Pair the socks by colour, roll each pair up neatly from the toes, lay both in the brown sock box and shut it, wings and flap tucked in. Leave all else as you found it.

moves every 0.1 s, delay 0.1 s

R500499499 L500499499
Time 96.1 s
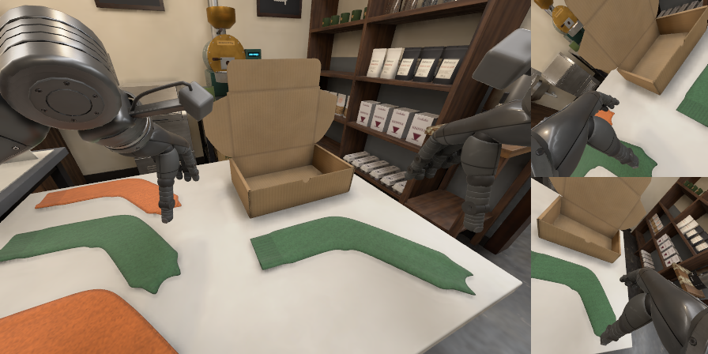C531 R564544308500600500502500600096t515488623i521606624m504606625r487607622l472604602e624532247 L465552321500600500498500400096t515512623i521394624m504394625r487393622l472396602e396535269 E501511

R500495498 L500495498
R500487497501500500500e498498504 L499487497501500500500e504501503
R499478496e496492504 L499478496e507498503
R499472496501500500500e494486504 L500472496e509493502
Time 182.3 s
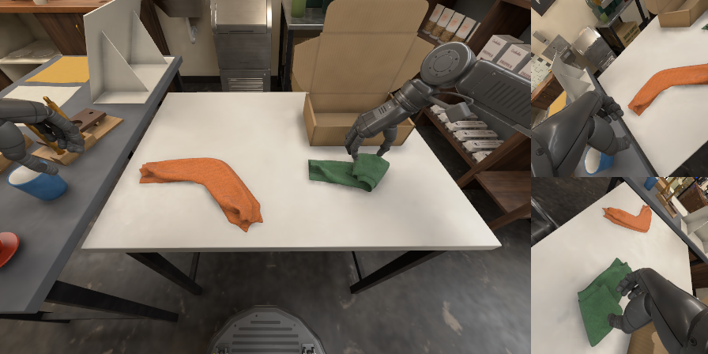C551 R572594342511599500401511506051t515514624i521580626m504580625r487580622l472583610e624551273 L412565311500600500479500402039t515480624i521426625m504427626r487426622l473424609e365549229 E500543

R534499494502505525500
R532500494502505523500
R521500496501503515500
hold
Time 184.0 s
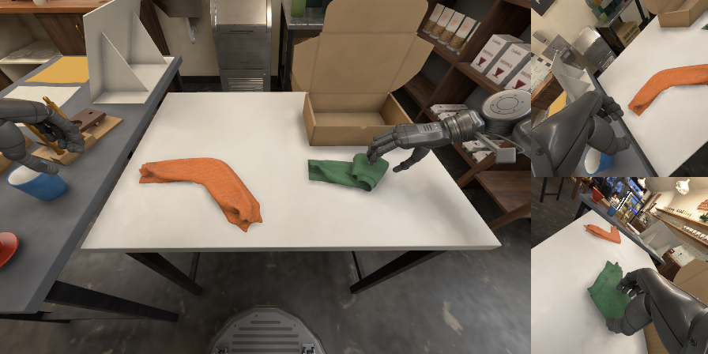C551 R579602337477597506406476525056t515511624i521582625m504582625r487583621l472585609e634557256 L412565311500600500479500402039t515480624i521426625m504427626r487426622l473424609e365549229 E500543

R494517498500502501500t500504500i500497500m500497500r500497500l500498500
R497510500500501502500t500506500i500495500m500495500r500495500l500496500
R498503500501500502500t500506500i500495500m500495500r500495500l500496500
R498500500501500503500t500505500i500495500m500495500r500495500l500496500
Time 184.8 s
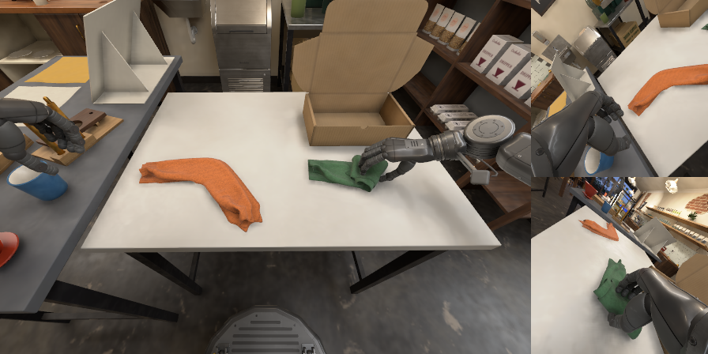C551 R576608336471595509409469528037t515521624i521573625m504573625r487573622l472577609e634560255 L412565311500600500479500402039t515480624i521426625m504427626r487426622l473424609e365549229 E500543

R498500500501500503500t500504500i500495500m500495500r500495500l500496500
R498500500501500502500t500504500i500494500m500495500r500495500l500495500
R498500500501500502500t500504500i500494500m500495500r500495500l500495500
R497500500501500503500t500505500i500494500m500494500r500495500l501495500
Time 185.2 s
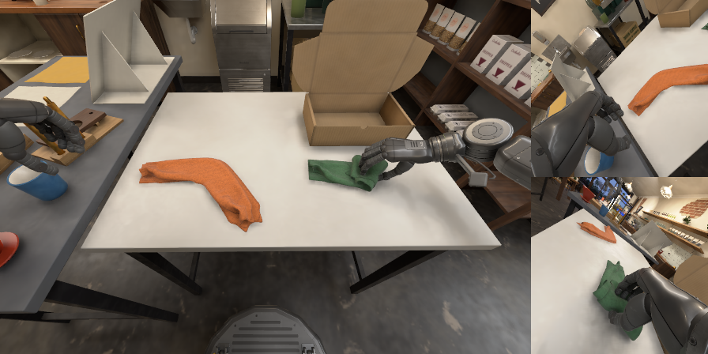C551 R575608337468594510410466527029t515524625i521568626m504568626r487568622l472572609e634561255 L412565311500600500479500402039t515480624i521426625m504427626r487426622l473424609e365549229 E500543

R498500500501500503500t500505500i500493500m500494500r500495500l501494500
R498500500501500503500t500506500i500493500m500494500r500495500l500494500
R498500500500500503500t500506499i500492499m500494499r500495500l500495500
R498500500t500507499i500492499m500493499r500495500l500495500
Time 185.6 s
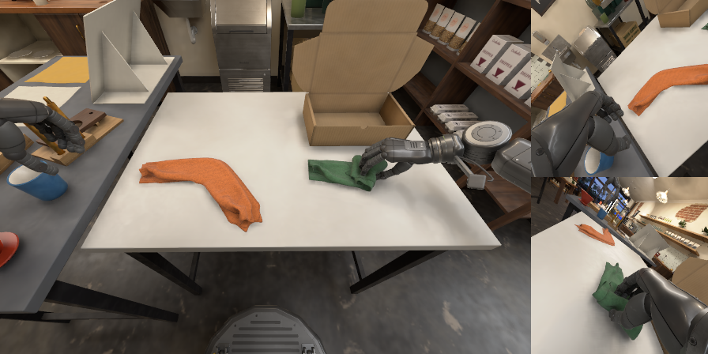C551 R574608337464592511412462527020t515527625i521562626m504562626r487561622l472565609e634562255 L412565311500600500479500402039t515480624i521426625m504427626r487426622l473424609e365549229 E500543

R499499500t500507499i500492499m500494499r500495500l500494500
R499496500500500499500i500493500m500494500r500495500l500494500
R498492500499499496500t500504500i500492499m500494500r500494500l500494500
R493482501497498490500t500501499i499491498m500494499r500494500l500494500
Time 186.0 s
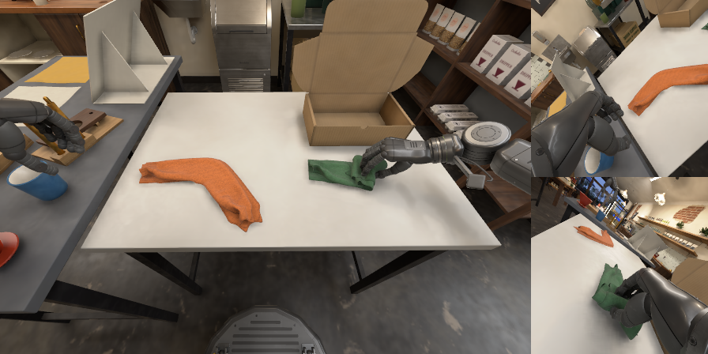C551 R573607337464592511412462527012t515530625i522557627m504557626r487556622l472558610e634561255 L412565311500600500479500402039t515480624i521426625m504427626r487426622l473424609e365549229 E500543

R486472502495497483500i499491498m500493499r500494500l500494500
R477467504494497478500t501502499m500493499r500494499l500494500e488476529
R471471505494497476500m500494499e482474536
R466480506494497475500t501511498i500495498m500498498e475475542
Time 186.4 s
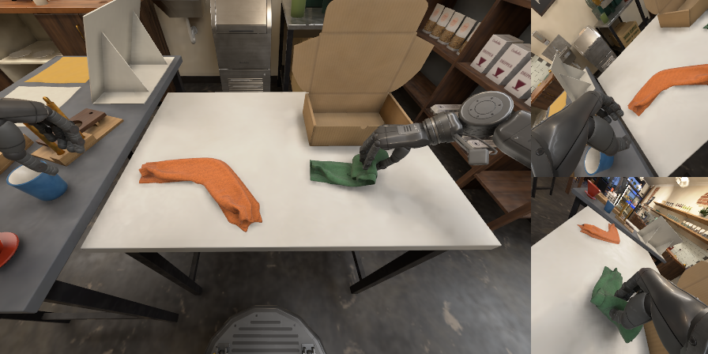C551 R567597338487599503404487525010t515526625i521551626m504551626r487549622l472550610e629553266 L412565311500600500479500402039t515480624i521426625m504427626r487426622l473424609e365549229 E500543

R463490506494497475500t502524493i499489495m500495496
R461502506494498474500t504536487i498483492m501492495
R464512506495498475500t504537485i497481491m501491495
R470520504496497478500
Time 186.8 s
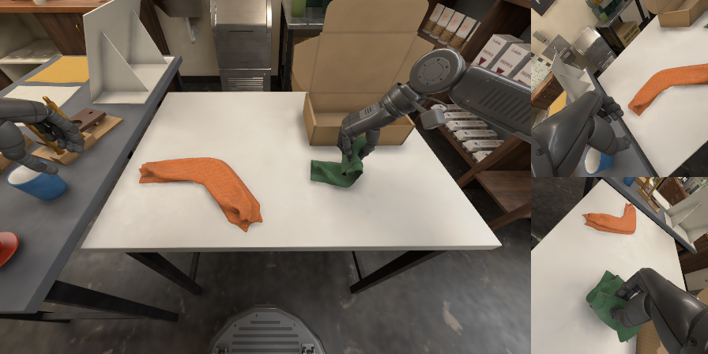C551 R553595340527596494406528520006t515530625i521551626m504551625r487548621l472549610e614545284 L412565311500600500480500402039t515480624i521426625m504427626r487426622l473424609e365549229 E500543

R478522502497497482500t504534485
R488514500498499489500t502525491i498490496m500498498r500505501l499505501
Rt501506498i499509501m500511500r499517502l498515501
R500499499500500500500t500493500i500518500m500519501r500519501l500522500
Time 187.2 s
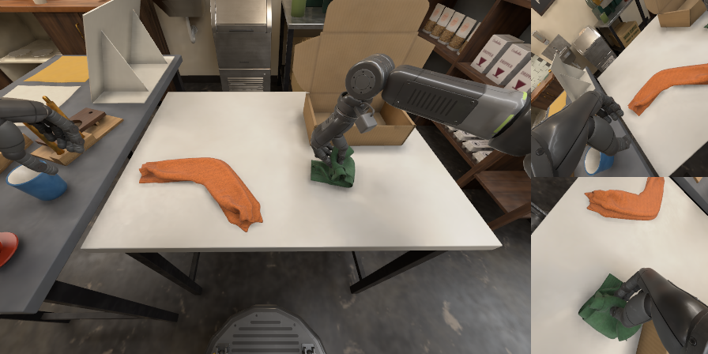C551 R547601341544590492412544517006t515531625i522552626m504553625r487551622l472552610e605544292 L412565310500600500479500402039t515480624i521426625m504427626r487426622l473424609e365549229 E500543

R500498499t500490500i499518499m500514499r501518499
R499498499t500488500i499518498m500512499l501508499
R499495499500500502500t500501500i499501499m500498499r501499499l501498499
R499484499502500510500t500499500i500500499m500501500r500501500l501502499e511498492
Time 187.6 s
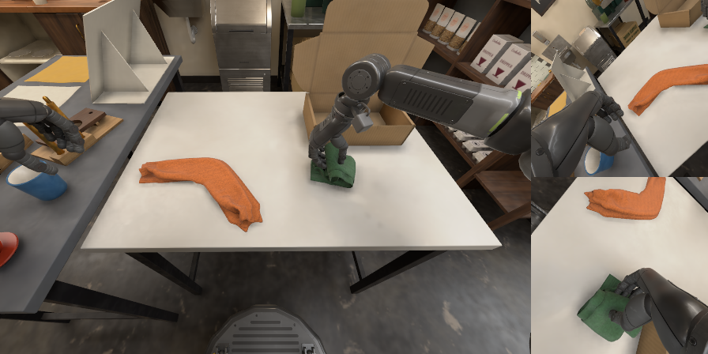C551 R547601341543590492412544517035t515522624i521573625m504571625r488571622l472571610e605544292 L412565311500600500479500402039t515480624i521426625m504427626r487426622l473424609e365549229 E500543

R502474499504500519500t500495500i500503500m500506500r500506500l501509500e523499482
R515477497506501524500t500488500i500512500m500514500r500514500l500514500
R527488494506502526500t500489500l500510500
R535498492505502526500r500507500l500507500
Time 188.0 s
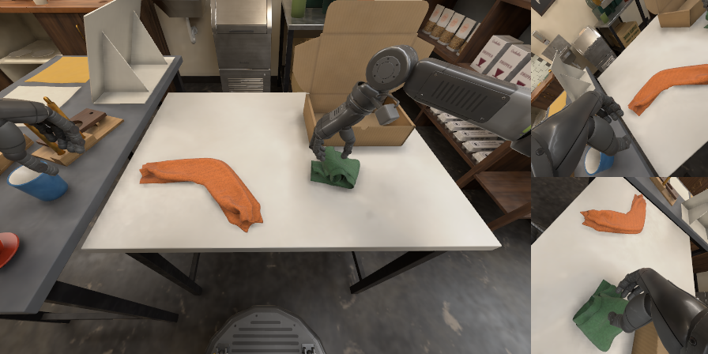C551 R550594341514599498403514520051t515515624i521580625m504580625r488580622l472582609e617547282 L412566311500600500479500402039t515480624i521426625m504427626r487426622l473424609e365549229 E500543

R538500493505503526500
R538501493505503526500
R535501492505503524500t500499500
R523500495504502515500
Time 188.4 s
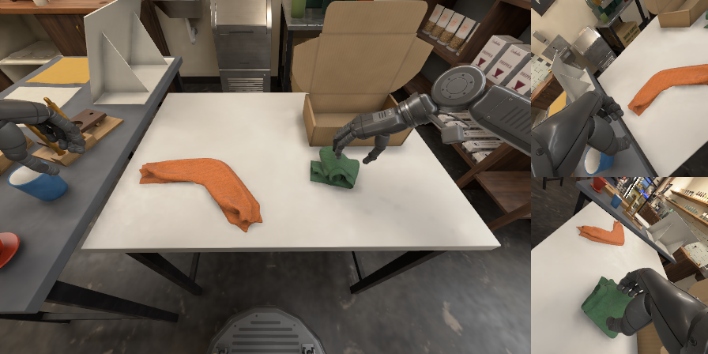C551 R561594339482598504404481523055t515512624i521582625m504582625r488582622l472585610e630556264 L412565311500600500479500402039t515480624i521426625m504427626r487426622l473424609e365549229 E500543

R509499498
hold
hold
hold
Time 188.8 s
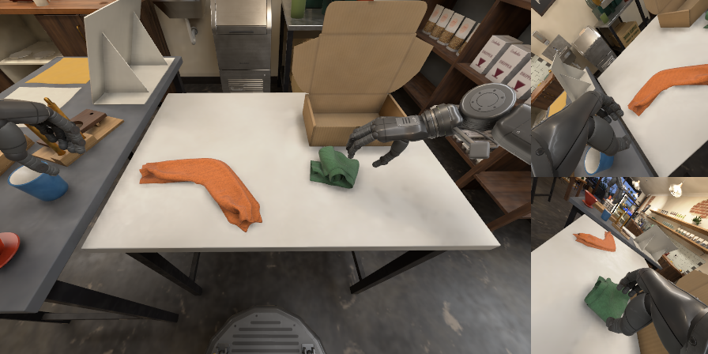C551 R565594338474596507407473524056t515511624i521582625m504582625r488582622l472585610e631557261 L412565311500600500479500402039t515480624i521426625m504427626r487426622l473424609e365549229 E500543

hold
hold
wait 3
R495516501500503500500
R489532502500506500500e500506499
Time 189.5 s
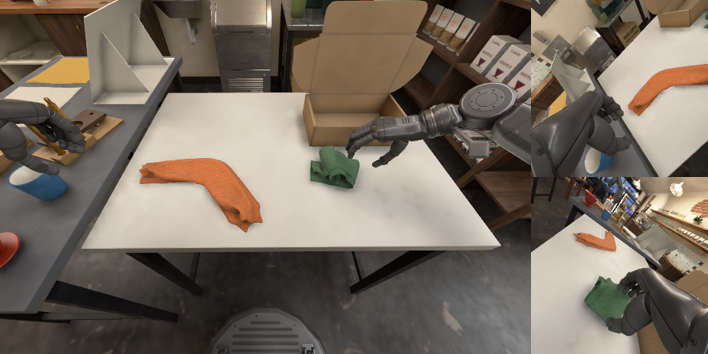C551 R565596339474596508407473525056t515511624i521582625m504582625r488582622l472585610e631558262 L412565311500600500479500402039t515480624i521426625m504427626r487426622l473424609e365549229 E500543

R489537502
R493526502500503501500t500503500i500497500m500498500r500497500l500499500
R496515501t500505500i500495500m500495500r500495500l500496500
R497506500501501502500t500505500r500495500
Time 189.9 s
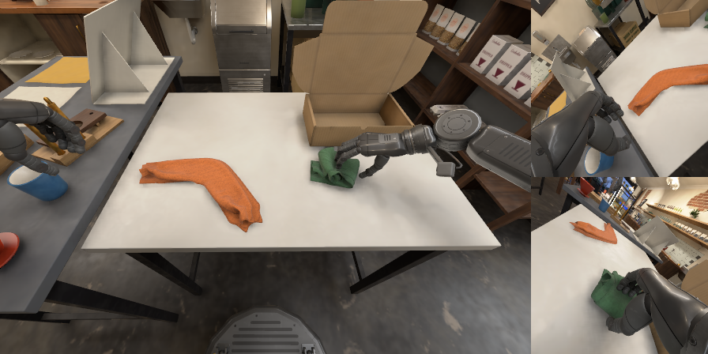C551 R561608339473596508409472530052t515513624i521580625m504580625r488580622l473583610e630561262 L412565311500600500479500402039t515480624i521426625m504427626r487426622l473424609e365549229 E500543

R498501500501500502500t500505500i500496500m500496500r500495500l500497500
R498500500501500502500t500504500i500495500m500496500r500495500l500497500
R498500500501500502500t500504500m500496500r500495500
R498500500501500503500t500504500i500496500m500496500r500495500l500497500
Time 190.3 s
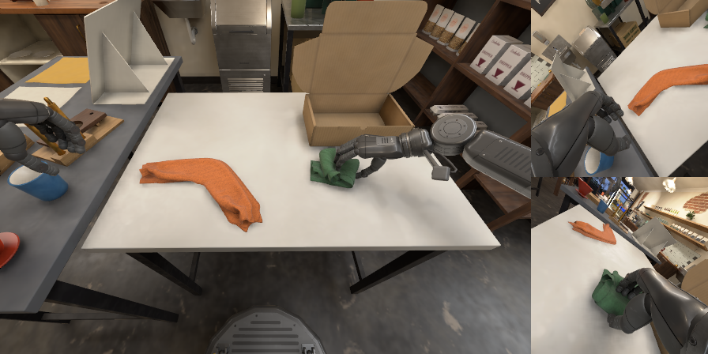C551 R560608340470595510410469529040t515519624i521574625m504574625r488573622l473579610e630562262 L412565311500600500479500402039t515480624i521426625m504427626r487426622l473424609e365549229 E500543

R498500500t500504500i500496500m500496500r500495500l500497500
R498500500501500502500t500504500i500496500m500496500r500495500l500497500
R498500500501500502500t500504500i500496500m500496500r500494500l500497500
R498500500501500503500t500504500i500496500m500496500r500494500l500497500
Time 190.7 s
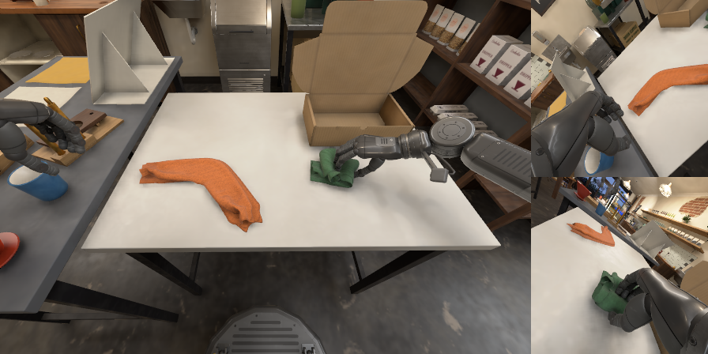C551 R559608340467594511411466529033t515522624i521570625m504570625r488568622l472576610e630563262 L412565311500600500479500402039t515480624i521426625m504427626r487426622l473424609e365549229 E500543

R498500501t500504500i500496500m500496500r500494500l500497500
R498500501501500502500t500505500i500496500m500496500r500494500l500496500
R498500500501500502500t500505500i500496500m500496500r500494500l500496500
R498500500501500503500t500505500i500496500m500496500r500494500l500496500
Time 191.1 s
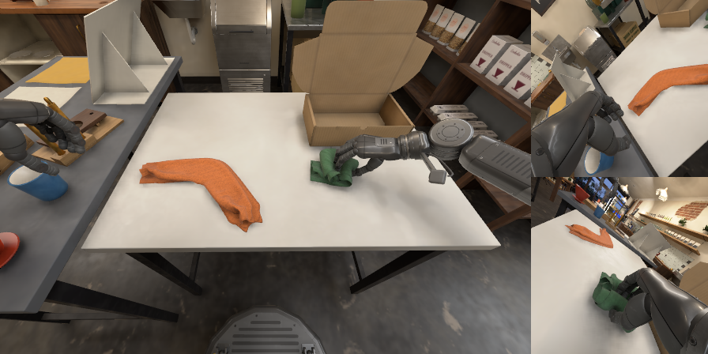C551 R558608340464593512412462529024t515527625i521566625m504566625r488560622l472571610e630564262 L412565311500600500479500402039t515480624i521426625m504427626r487426622l473424609e365549229 E500543

Rt500505500i500496500m500496500r500494500l500495500
R500499500t500505500i500496500m500496500r500494499l500495500
R500498500t500506499i500495500m500496500r500494499l500494500
R499495500499500498500t500507499i500495500m500496500r500494500l500494500
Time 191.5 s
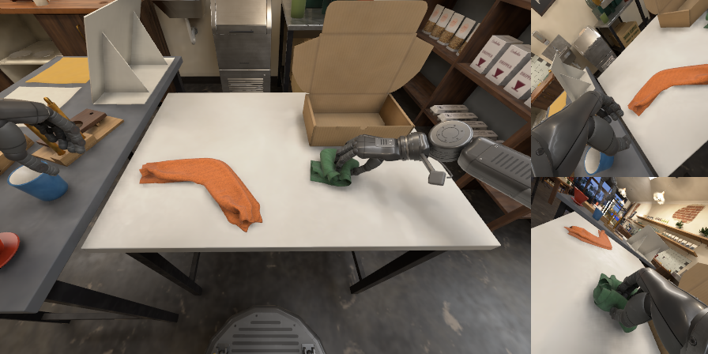C551 R557608341463592512413461528017t515530625i521562626m504562625r488554622l472565610e630564262 L412565311500600500479500402039t515480624i521426625m504427626r487426622l473424609e365549229 E500543

R495486500497499493500t500507499i500494499m500496500r500495500l500494500
R491477501496499487500i500493499m500495500r500495500l500494500
R484470503495499483500t500504500m500495500l500494499e489473524
R479470504494499480500t500502500i500494500m500495500l500494499
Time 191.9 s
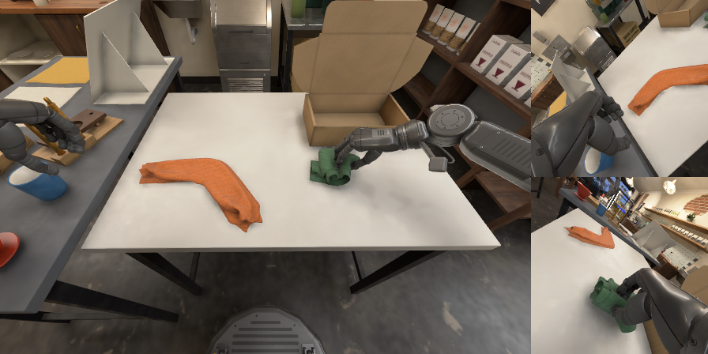C551 R554600341477597507407476529011t515532625i521558626m504557626r487549622l472558610e628558267 L412565311500600500479500402039t515480624i521426625m504427626r487426622l473424609e365549229 E500543

R473473505494499479500i500494500m500494500l500494500
R469479505494499479500i500493500m500494500l501495500
R465489506494499479500i500491498m500493499l501495500
R465499506494499478500i500491498m500493499
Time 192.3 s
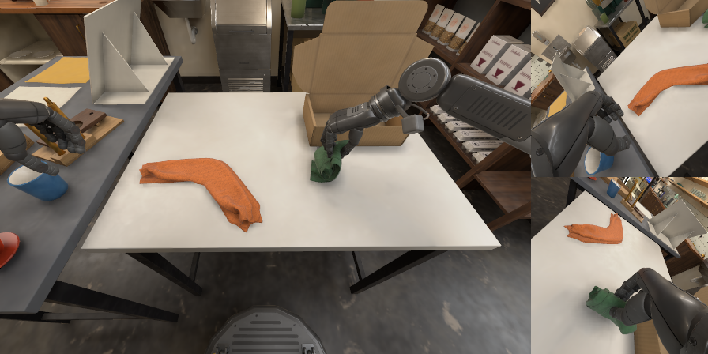C551 R544592343507600498404507528010t514529626i521554627m504553627r487548622l473551609e616547283 L412565311500600500479500402039t515480624i521426625m504427626r487426622l473424609e365549229 E500543

R466509505494499478500t502521494i499490496m500495497e452481538
R469515504494499480500t503534488i498485493m501493495e451485533
R475520503495499482500t505544481i498482491m501490494
R482520502496499485500t506543482i499484493m501491495
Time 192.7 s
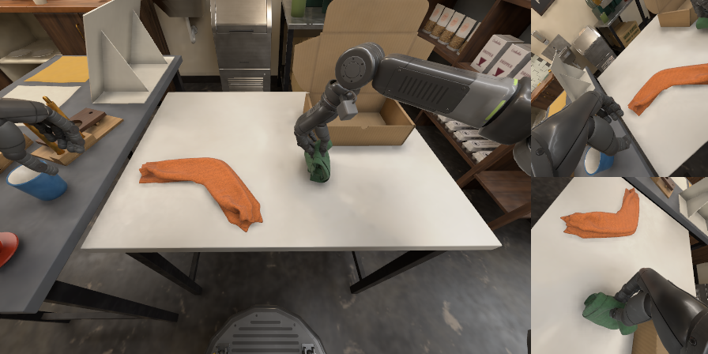C551 R532598345535593490410537525006t513528626i520549625m504550625r487548622l473549609e597541296 L412565311500600500479500402039t515480624i521426625m504427626r487426622l473424609e365549229 E500543

R491513501498499491500t504532488i500492496m500498497r499506500l498506501
R497504500t502509496i501508500m500511500r499515501l498516501
Rt501493498i501518500m500515500r500523500l499522501
R499498499t501488499i501519499m500518500r500519499l501519499
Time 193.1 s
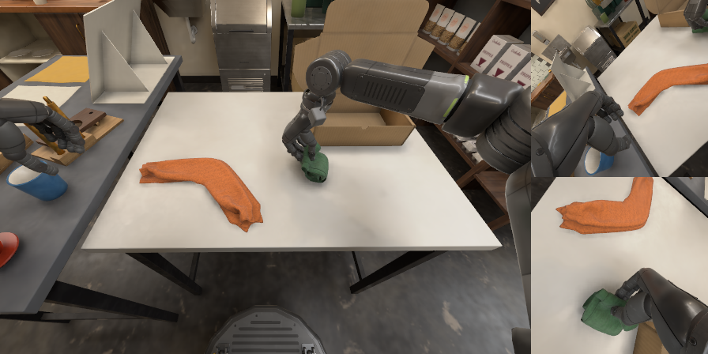C551 R530601345543590489413544523013t514532624i521560626m504561625r486561623l471563610e591541299 L412565311500600500480500402039t515480624i521426625m504427626r487426622l473424609e365549229 E500543

Rt501486500i500517498m500515499r501510499
R499495500500500502500t501500500i500500499m500501500r501497499l501498499
R500484499502500509500t500500501i500499500m500500501r501500500l501501500
R502472498505500517500t500496500i500503500m500504500r500507500l500507500
